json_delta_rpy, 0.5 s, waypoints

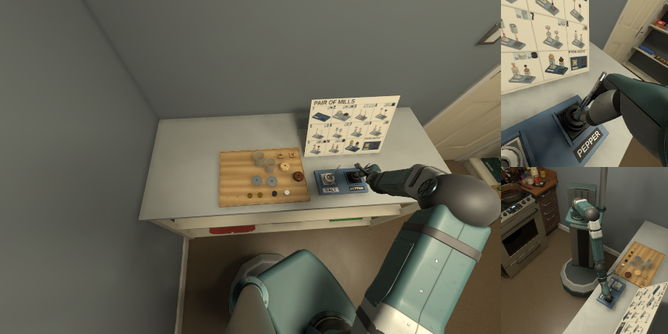R 615 336 74, -3 34 -94, 100 7 0, 1, tips 15 35 125, 16 58 126, 7 44 65. Base. Head 62 62. Camera -30 230 885, 22 42 -88, 88 -47 0

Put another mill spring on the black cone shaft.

{"arm": {"position": {"x": -0.5, "y": -0.7, "z": -2.5}, "grip": 0.00, "thumb": {"thumb_x": 0.0, "thumb_y": 4.0, "thumb_z": -1.5}, "index": {"index_x": 0.5, "index_y": -4.0, "index_z": -1.5}, "middle": {"middle_x": -0.1, "middle_y": -0.1, "middle_z": -0.2}}}
